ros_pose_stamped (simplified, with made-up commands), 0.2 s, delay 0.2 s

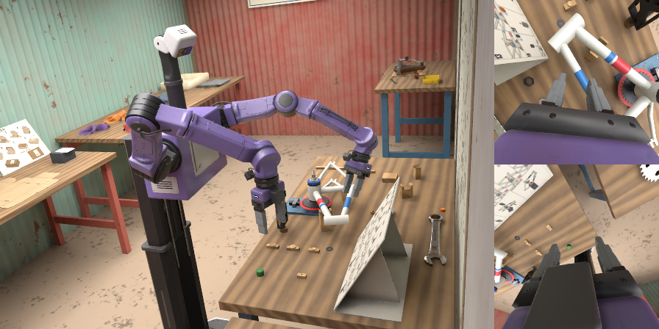R 470 -280 282, 0 0 -100, -39 -92 0, 69. L 598 230 150, -26 -33 -91, -79 61 0, 40. Base. Camera 930 -1399 933, -39 85 -35, 92 37 -13
right_pose: {position: {x: 0.4698, y: -0.2800, z: 0.2817}, orientation: {x: 0.980, y: -0.198, z: 0.002, w: 0.002}}
right_gripper: {position: 0.0694}
left_pose: {position: {x: 0.5985, y: 0.2304, z: 0.1503}, orientation: {x: 0.430, y: -0.877, z: 0.092, w: 0.193}}
left_gripper: {position: 0.0405}
base: {forward: 0.0000, left: 0.0000, turn_left: 0.000}

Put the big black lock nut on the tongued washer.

right_pose: {position: {x: 0.4695, y: -0.2801, z: 0.2818}, orientation: {x: 0.980, y: -0.198, z: 0.002, w: 0.002}}
left_pose: {position: {x: 0.5985, y: 0.2308, z: 0.1505}, orientation: {x: 0.429, y: -0.878, z: 0.092, w: 0.193}}
base: {forward: 0.0226, left: 0.0000, turn_left: 0.000}
